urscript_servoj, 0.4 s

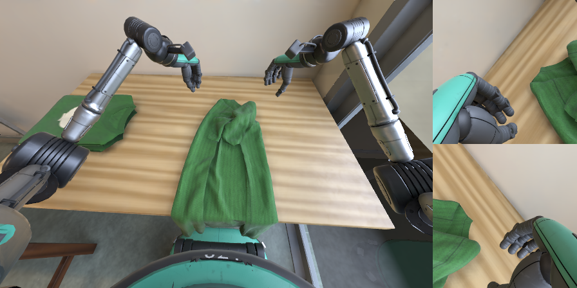R joints 56 33 -28 95 50 -81 7, 615 -171 943, 4 7 -100, 91 41 6, 50, tips 15 15 124, 21 79 126, 4 80 125, -13 80 121, -28 82 109. L joints 61 31 -37 95 49 -78 13, 613 109 940, 4 -8 -100, -89 44 -7, 7, tips 15 -35 125, 21 -59 126, 4 -55 126, -12 -59 122, -28 -60 109. Torso joints 211. Base. Head 3 46. Camera 150 4 1248, 57 4 -82, 5 -100 -1
servoj([0.9838, 0.5816, -0.4800, 1.6626, 0.8766, -1.4113, 0.1188]) # right
rq_move(123) # right
set_thumb([0.015, 0.015, 0.124]) # right
set_index([0.021, 0.079, 0.126]) # right
set_middle([0.004, 0.080, 0.125]) # right
set_ring([-0.013, 0.080, 0.121]) # right
set_little([-0.028, 0.082, 0.109]) # right
servoj([1.0687, 0.5388, -0.6523, 1.6623, 0.8601, -1.3586, 0.2342]) # left
rq_move(237) # left
set_thumb([0.015, -0.035, 0.125]) # left
set_index([0.021, -0.059, 0.126]) # left
set_middle([0.004, -0.055, 0.126]) # left
set_ring([-0.012, -0.059, 0.122]) # left
set_little([-0.028, -0.060, 0.109]) # left
set_torso([0.211])
set_base([0.000, 0.000, 0.0000])
set_head([0.0506, 0.7981])

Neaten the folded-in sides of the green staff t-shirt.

servoj([0.9758, 0.5038, -0.5155, 1.5496, 0.8187, -1.2817, 0.1009]) # right
set_thumb([0.015, 0.014, 0.124]) # right
set_ring([-0.013, 0.080, 0.122]) # right
servoj([1.0646, 0.4266, -0.7035, 1.5118, 0.7808, -1.2085, 0.2061]) # left
rq_move(255) # left
set_thumb([0.015, -0.044, 0.124]) # left
set_index([0.021, -0.051, 0.126]) # left
set_middle([0.004, -0.050, 0.126]) # left
set_ring([-0.012, -0.051, 0.122]) # left
set_little([-0.028, -0.053, 0.109]) # left
